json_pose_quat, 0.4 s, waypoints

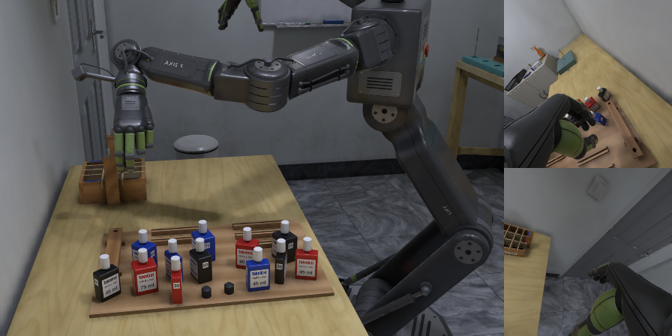R 423 54 386, 0 0 -100, 100 0 0, 96, tips 15 -12 123, 21 106 124, 4 106 125, -13 107 122, -28 104 102. L 434 651 192, 1 7 -100, 54 -84 -6, 13, tips 15 -33 124, 24 -61 125, 6 -61 125, -10 -40 66, -22 -39 60. Base. Camera -188 1562 611, 33 -87 -37, -93 -36 0
{"right": {"position": [0.423, 0.054, 0.386], "rotation": [0.002, 0.707, 0.707, -0.002], "gripper": 0.096, "thumb": [0.015, -0.012, 0.123], "index": [0.021, 0.106, 0.124], "middle": [0.004, 0.106, 0.125], "ring": [-0.013, 0.107, 0.122], "little": [-0.028, 0.104, 0.102]}, "left": {"position": [0.434, 0.651, 0.192], "rotation": [0.033, -0.959, -0.281, -0.014], "gripper": 0.013, "thumb": [0.015, -0.033, 0.124], "index": [0.024, -0.061, 0.125], "middle": [0.006, -0.061, 0.125], "ring": [-0.010, -0.040, 0.066], "little": [-0.022, -0.039, 0.060]}, "base": [0.000, 0.000, 0.000]}

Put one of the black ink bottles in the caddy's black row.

{"right": {"position": [0.423, 0.052, 0.386], "rotation": [0.000, 0.707, 0.707, -0.001]}, "left": {"position": [0.434, 0.650, 0.193], "rotation": [0.035, -0.959, -0.281, -0.013], "little": [-0.021, -0.039, 0.060]}, "base": [-0.022, 0.037, 0.001]}
